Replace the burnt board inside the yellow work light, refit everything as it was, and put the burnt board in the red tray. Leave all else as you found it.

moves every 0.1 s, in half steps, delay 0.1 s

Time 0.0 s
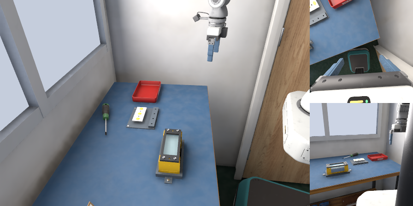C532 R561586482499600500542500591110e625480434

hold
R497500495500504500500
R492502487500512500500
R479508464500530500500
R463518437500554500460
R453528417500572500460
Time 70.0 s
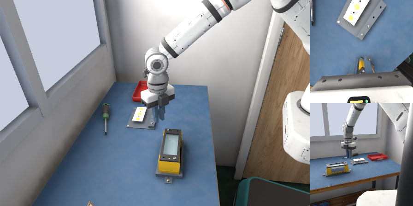C532 R501620407500600500594500535015e576508412

R531502383500618500500
R529500383500618500500
R529502385500616500500
R528500391500610502500
R526500403500600502500
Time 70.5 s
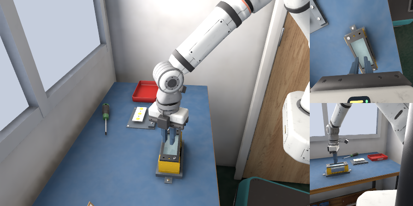C532 R509621378500600500580500440015e580506397

R517500430500572500500
R511500459500542500500
R505500485500518500500
hold
R500500500
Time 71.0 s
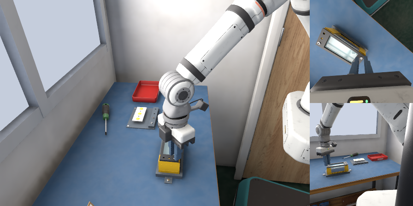C532 R511621368500600501553500415015e581507392

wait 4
R500506502
R498512502
R498514502
R500510500
R502506500
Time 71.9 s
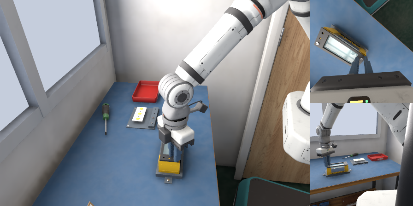C532 R511623368500600500553500415015e580508392

hold
hold
R500500500500502500485
hold
hold
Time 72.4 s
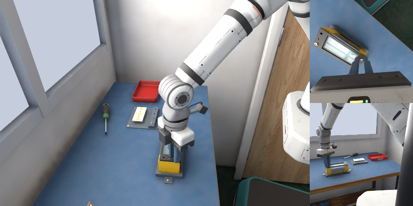C532 R511623368500600500553500415011e580508392

hold
hold
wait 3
R500500500498450500500
R500500500498400500500
R500500500498372500500
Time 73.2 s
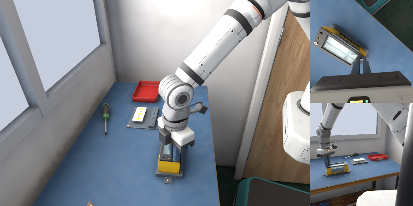C532 R511624368500600500569500428008e580508392

R500500500500370500500
R500500500500370500500
R500500500500372498500
R500500500500372498500
R500500500500372498500
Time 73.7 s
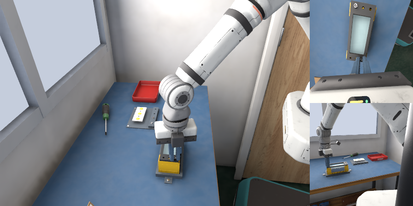C532 R511623368500600500598500520008e580508392

R500500500498370500500
R500500500498370500500
R500500500498370498500
R500500500500372498500
R500500500500372500500
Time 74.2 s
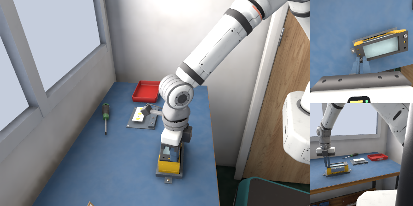C532 R511623368500600500513500599008e580508392

R500500500500370500500
R500500500500370500500
R500500500500372500500
R500500500498372500500
R500500500498370498500
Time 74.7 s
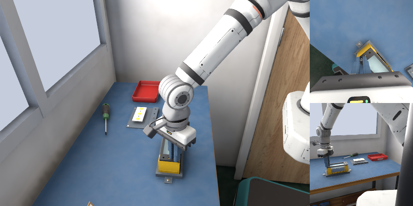C532 R511623368500600500416500555008e580508392

R500500500500370498500
R500500500500372500500
R500500500500372500500
R500500500498370500500
R500500500498370500500
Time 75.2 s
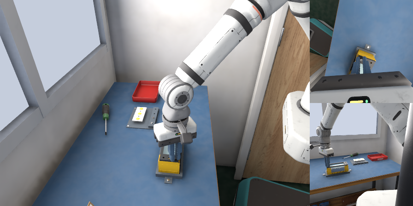C532 R511623368500600500414500449008e580508392

R500500500498372500500
R500500500500372500500
R500500500500386500510
R500500500500470500507
R500500500500562500500
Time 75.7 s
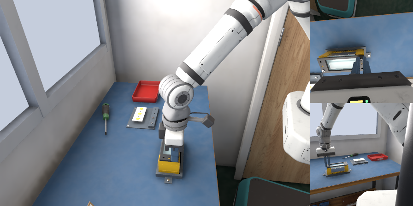C532 R511623368500600500501500400010e580508392

R500498500500618500500
R500498500500628500500
R500500500502630500500
R500500500502630500500
R500500500502628500500
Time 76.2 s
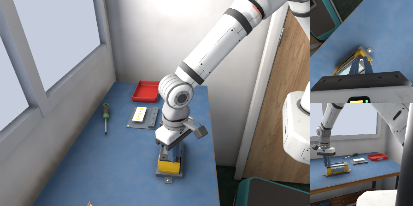C532 R511623368500600500416500446015e580508392

R500500500500628502500
R500500500500630502500
R500500500500630500500
R500500500502628500500
R500500500502628500500
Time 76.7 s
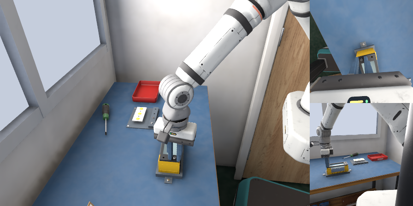C532 R511623368500600500415500552015e580508392

R502500500500630500500
R500500500500630500500
R500500500500630500500
R500500500502628500500
R502500500502628500500
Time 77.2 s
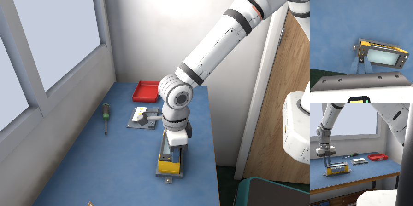C532 R511623368500600500510500599015e580508392

R500500500502628502500
R500500500500630502500
R500500500500630502500
R500500502500630500500
R500500500500620500500
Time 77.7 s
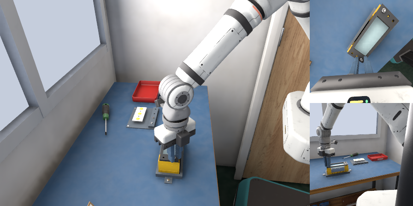C532 R511623368500600500594500534015e580508392

R500500500500578500500
R500500500500534500500
hold
hold
R500500500500448500485
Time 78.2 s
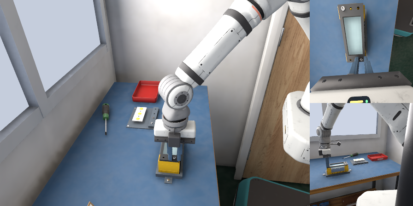C532 R511623368500600500599500488015e580508392

R500500500500398500500
R500500500500372500500
R500500500500372500500
R500500500500372500500
R500500500500372498500
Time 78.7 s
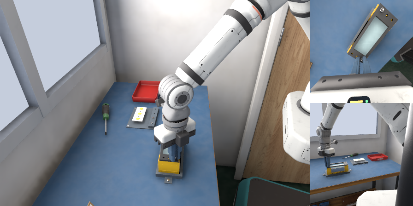C532 R511623368500600500572500569008e580508392

R500500500498370498500
R500500500498370498500
R500500500498370500500
R500500500500372500500
R500500500500372500500
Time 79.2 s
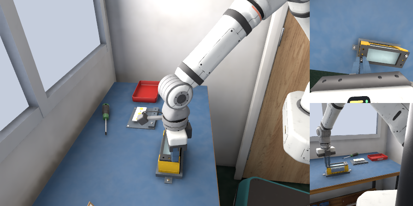C532 R511623368500600500468500595008e580508392

R500500500500372500500
R500500500500370500500
R500500500500370500500
R500500500498370500500
R500498500498372498500
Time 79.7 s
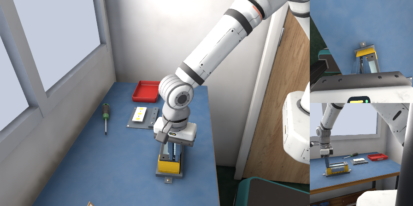C532 R511623368500600500403500524008e580508392

R500500500500372498500
R500500500500370500500
R500500500498370500500
R500500500498370500500
R500500500500372500500
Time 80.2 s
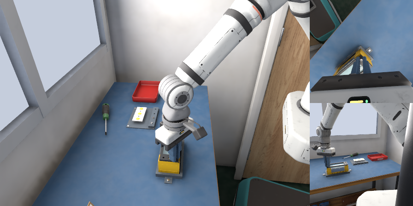C532 R511623368500600500445500416008e580508392

R500500500500388500510
R500500500500470500507
R500500500500562500500
R500498500500618500500
R500498500500628500500
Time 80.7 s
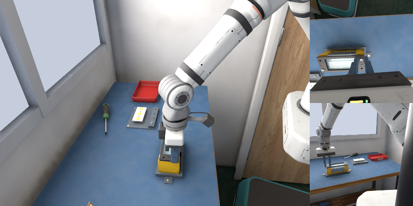C532 R511623368500600500469500405015e580508392

R500500500502628502500
R500500500502630500500
R500500500500630500500
R500500500500630500500
R502500500502628500500
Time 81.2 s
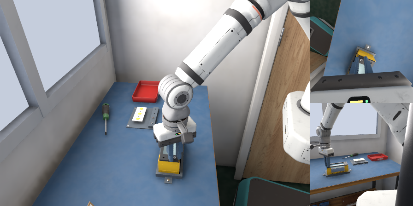C532 R511623368500600500403500476015e580508392

R502500500502628500500
R500500500502630502500
R500500500500630502500
R500500500500628500500
R500500500500628500500
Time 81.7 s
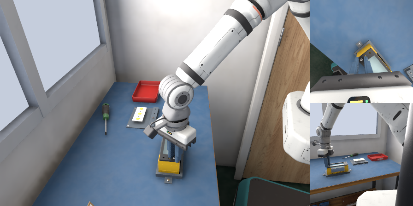C532 R511623368500600500437500577015e580508392

R500500500502630500500
R500500500502630500500
R500500500500630500500
R500500500500628502500
R500500500500628502500
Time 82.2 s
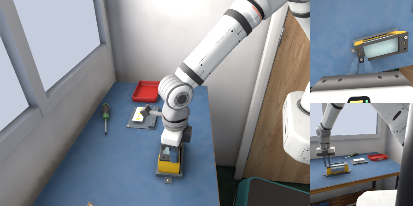C532 R511623368500600500542500591015e580508392

R500500500502628500500
R500500500500630500500
R500500500500630500500
R500500502502630500500
R500500502502628500500
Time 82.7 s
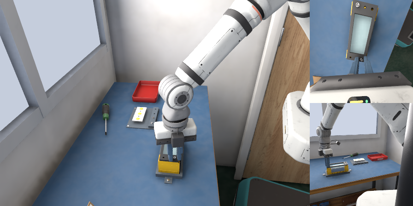C532 R511623368500600500600500490015e580508392

R500500500502628502500
R502500500500620502500
R500500500500580500500
R500500500500534500500
hold
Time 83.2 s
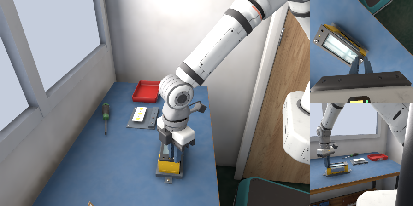C532 R511623368500600500555500417015e580508392

hold
hold
R500500500500450500485
R500498500500400500500
R500498500500372500500
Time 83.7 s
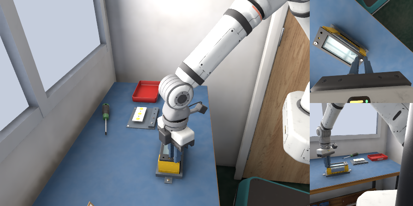C532 R511623368500600500569500428015e580508392

R500500500498372498500
R500500500498372498500
R500500500500372500500
R500500500500370500500
R500500500500370500500
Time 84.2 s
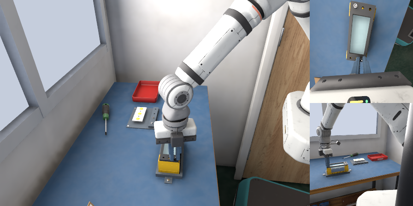C532 R511623368500600500595500531008e580508392

R500500500498370498500
R500500500498372498500
R500500500500372498500
R500500500500370500500
R500500500500370500500
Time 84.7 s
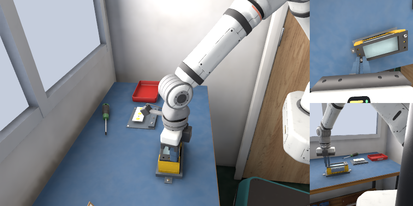C532 R511623368500600500513500599008e580508392

R500500500500370500500
R500500500500372500500
R500500500500372498500
R500500500500370498500
R500500500498370500500
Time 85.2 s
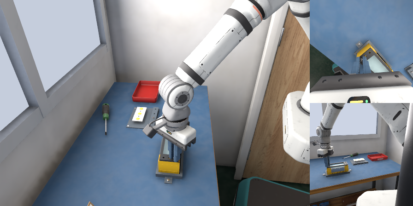C532 R511623368500600500416500555008e580508392

R500500500498370500500
R500500500498372500500
R500500500500372500500
R500500500500372500500
R500500500500370500500
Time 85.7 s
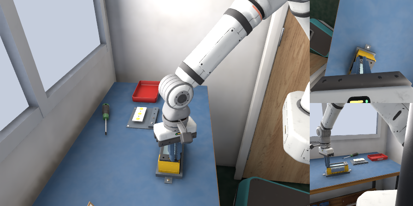C532 R511623368500600500414500448008e580508392

R500500500500370500500
R500500500500370498500
R500500500500388498510
R500500500500470500507
R500500500500562502500
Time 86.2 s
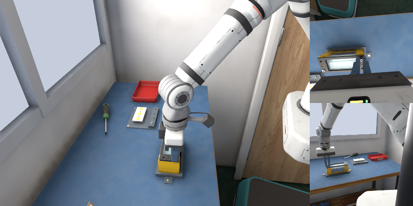C532 R511623368500600501500501400013e580508392

R500500500500618500500
R500500500500630500500
R500500500500630500500
R500500500502628502500
R500498500502628500500
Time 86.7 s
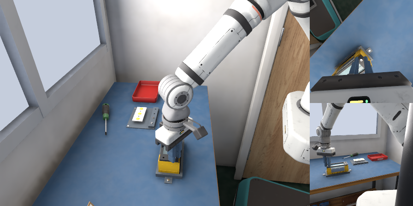C532 R511623368500600500423500437015e580508392

R500500500500628500500
R500500502500630500500
R502500502502630500500
R500498500502630500500
R500500498502628502500
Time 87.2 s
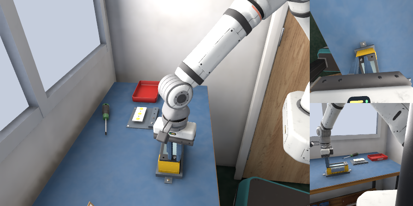C532 R511623368500600500415500552015e580508392

R500500500500628502500
R502500500500630500500
R500498500500630500500
R500500500502630500500
R500500500502628500500
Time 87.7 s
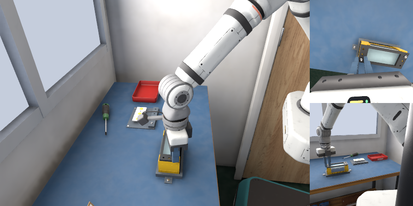C532 R511623368500600500510500600015e580508392

R500500500500628502500
R500500500500628502500
R502498500500630500500
R500498500500630500500
R500500500502622500500
